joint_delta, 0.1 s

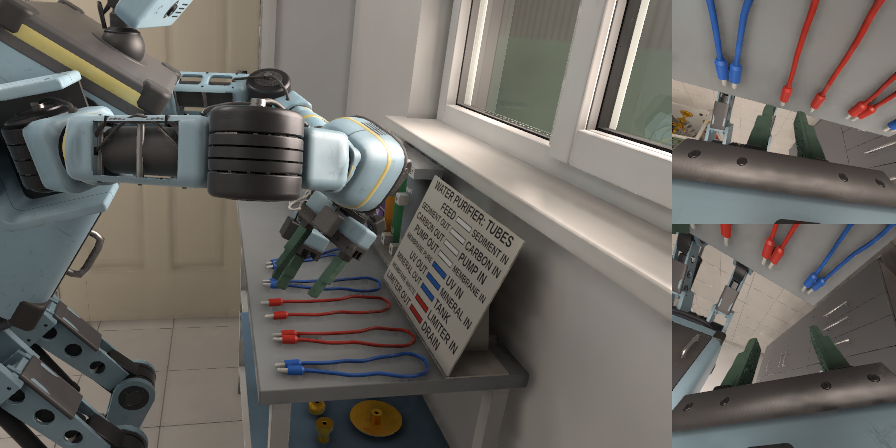R joints 135 45 -112 101 -58 103 8, 409 -271 153, -57 -10 -82, 60 -74 -32, 64. L joints 126 -7 -116 73 -48 73 71, 405 -93 59, -45 -5 -89, 9 -100 1, 28. Torso joints 366. Base. Camera 274 -1024 524, 22 91 -35, 97 -21 8

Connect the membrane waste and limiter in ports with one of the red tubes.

L446490488448502509467500 B500500500
